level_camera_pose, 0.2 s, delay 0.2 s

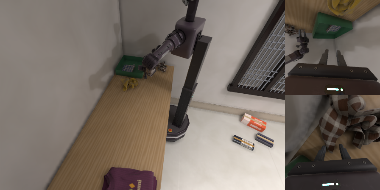R 187 1118 1701, 7 100 7, 58 2 -81, 45. L 2 860 1275, -31 44 84, -95 -20 -25, 27. Base. Camera 1145, 2 70 71, 100 -2 0
R547779675507600507558502419045 L500715569469544584405480475027 B500500500

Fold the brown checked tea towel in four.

R547782676507600507558502418045
